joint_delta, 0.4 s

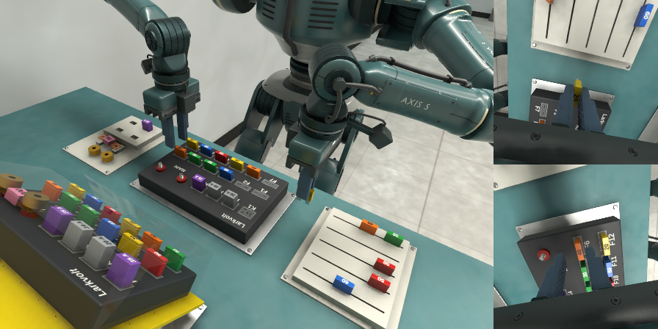R joints 94 34 -106 110 -92 75 -14, 411 -107 889, 1 1 -100, -100 0 -1, 28. L joints 62 47 -64 113 75 -102 151, 415 195 909, 0 0 -100, 100 0 0, 8. Torso joints 385. Base. Camera 815 303 1265, -68 -39 -61, -54 84 7

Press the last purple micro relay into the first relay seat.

R514688474618471505431500 L521339457464467480618492
